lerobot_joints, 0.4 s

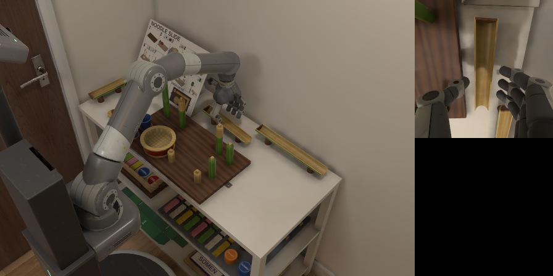R joints -16 47 -16 70 -8 74 -19, 742 78 94, 4 0 -100, 100 -4 4, 62, tips 0 -44 176, 30 41 178, 0 42 178, -30 41 178. Torso joints 640. Base. Camera -287 -853 1371, 49 50 -71, 71 -70 0
{"j1.pos": -15.8, "j2.pos": 46.8, "j3.pos": -15.6, "j4.pos": 70.1, "j5.pos": -8.2, "j6.pos": 73.6, "j7.pos": -18.8, "grip.pos": 41, "thumb_x.pos": 0.0, "thumb_y.pos": -43.8, "thumb_z.pos": 175.7, "index_x.pos": 30.3, "index_y.pos": 41.1, "index_z.pos": 177.8, "middle_x.pos": 0.0, "middle_y.pos": 41.7, "middle_z.pos": 177.9, "ring_x.pos": -30.3, "ring_y.pos": 41.4, "ring_z.pos": 177.7, "t1.pos": 640.4, "forward.pos": 0.0, "left.pos": 0.0, "turn_left.pos": 0.0}

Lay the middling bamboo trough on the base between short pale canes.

{"j1.pos": -15.6, "j2.pos": 47.7, "j3.pos": -15.2, "j4.pos": 71.0, "j5.pos": -7.4, "j6.pos": 71.3, "j7.pos": -18.6, "grip.pos": 41, "thumb_x.pos": 0.0, "thumb_y.pos": -44.3, "thumb_z.pos": 175.1, "index_x.pos": 30.3, "index_y.pos": 41.9, "index_z.pos": 177.7, "middle_x.pos": 0.0, "middle_y.pos": 41.4, "middle_z.pos": 178.0, "ring_x.pos": -30.3, "ring_y.pos": 41.5, "ring_z.pos": 177.6, "t1.pos": 640.4, "forward.pos": 0.1, "left.pos": 0.0, "turn_left.pos": 0.0}
